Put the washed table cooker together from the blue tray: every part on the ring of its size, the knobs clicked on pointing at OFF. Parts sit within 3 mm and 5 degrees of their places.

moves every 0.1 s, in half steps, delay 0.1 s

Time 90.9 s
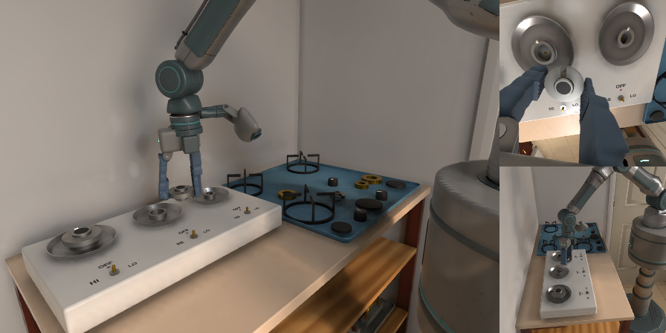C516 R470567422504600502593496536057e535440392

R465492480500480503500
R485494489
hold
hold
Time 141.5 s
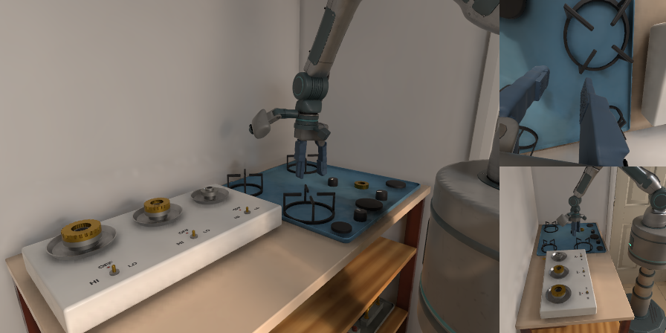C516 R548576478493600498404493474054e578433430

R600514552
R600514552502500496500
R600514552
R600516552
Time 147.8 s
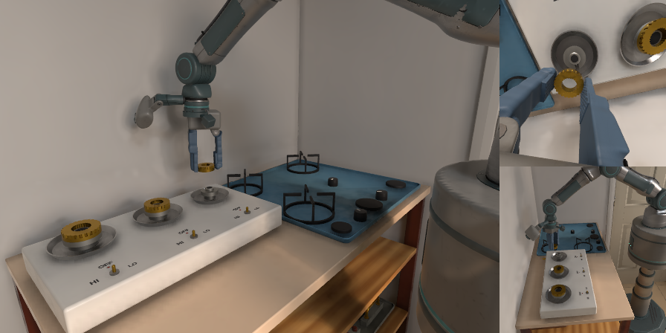C516 R470562457495600499404495474044e540447410

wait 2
R506498500
hold
R506496500
hold
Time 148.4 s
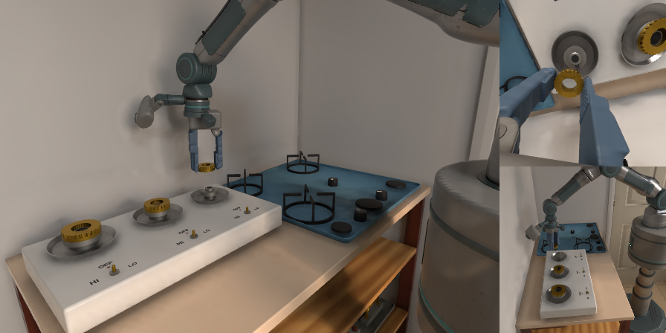C516 R470562457495600499404495474044e540447410

hold
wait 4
R508504485497500500500
R513512469496500501500
R514524460494500500500
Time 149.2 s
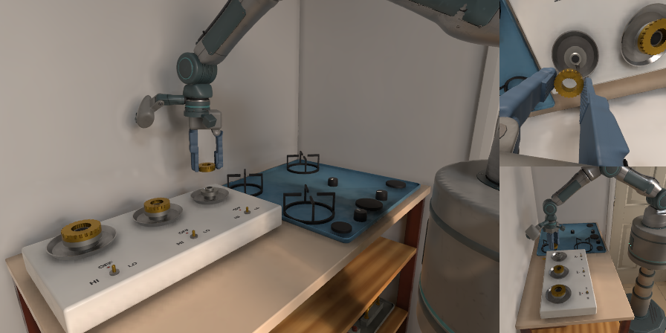C516 R471563455495600498404494474044e540446409

R511532462
R508538476497500500500
R505536490
R504526499
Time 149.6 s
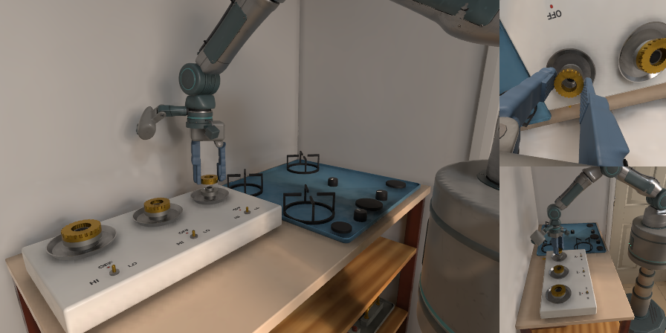C516 R472569449495600496404494474044e539447408

R503516500
R503506500
hold
hold
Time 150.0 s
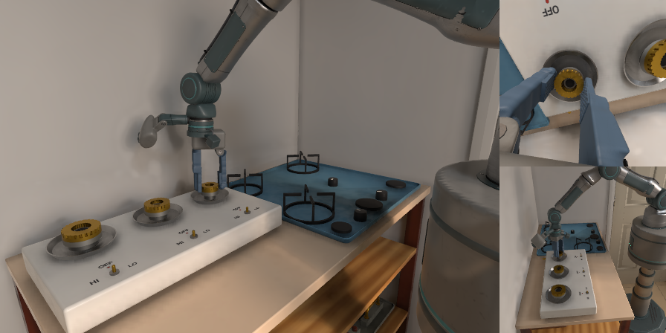C516 R472573449495600495404494474044e538450409

R503502497500500500510
R503502497500500500509
hold
hold
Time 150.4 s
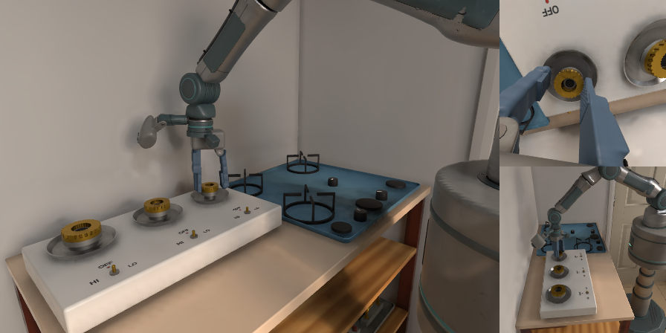C516 R472573449495600496403494474053e537450409

hold
hold
hold
hold
hold
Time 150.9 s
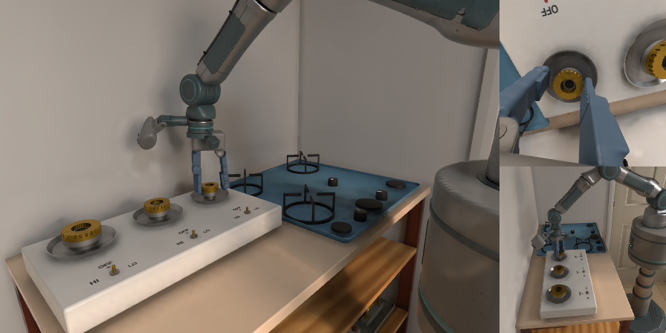C516 R472574449495600495404494474053e537450409

R503496500
hold
hold
hold
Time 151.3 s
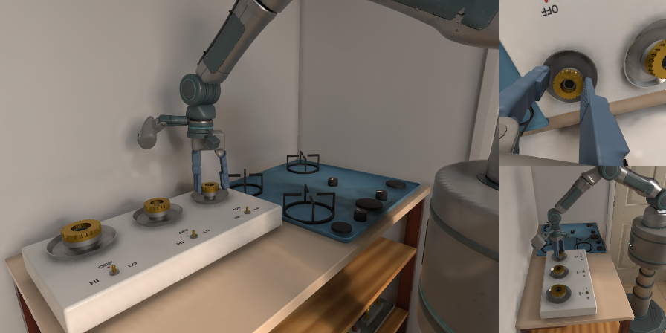C516 R472574449495600495404494474053e537450409

R501484499
R499468499
R503448497
R517440498500496500530
